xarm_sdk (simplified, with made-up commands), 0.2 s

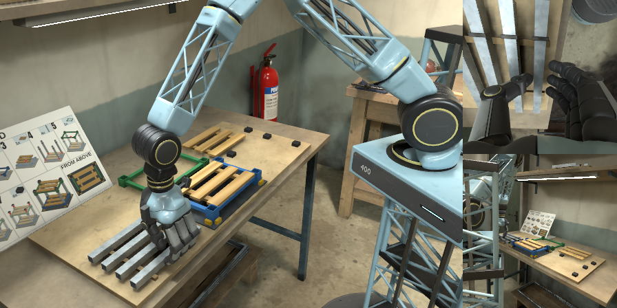R 678 -159 66, 0 1 -100, -52 85 0, 27, tips 0 -26 176, 30 24 178, 0 24 178, -30 25 178. Base. Camera 831 584 718, -36 -81 -47, -91 41 -2
arm.set_servo_cartesian([678.0, -158.6, 66.1, 179.9, 0.4, -148.3])
arm.set_gripper_position(151)
arm.move_thumb(0.0, -26.0, 175.5)
arm.move_index(30.3, 24.3, 177.7)
arm.move_middle(0.0, 24.4, 177.8)
arm.move_ring(-30.3, 24.5, 177.9)
base.move(0.0, 0.0, 0.0)

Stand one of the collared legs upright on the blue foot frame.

arm.set_servo_cartesian([678.3, -157.9, 54.6, 180.0, 0.5, -148.4])
arm.set_gripper_position(155)
arm.move_thumb(0.0, -26.5, 175.7)
arm.move_index(30.3, 24.9, 177.9)
arm.move_middle(0.0, 25.0, 178.0)
arm.move_ring(-30.3, 25.1, 178.0)
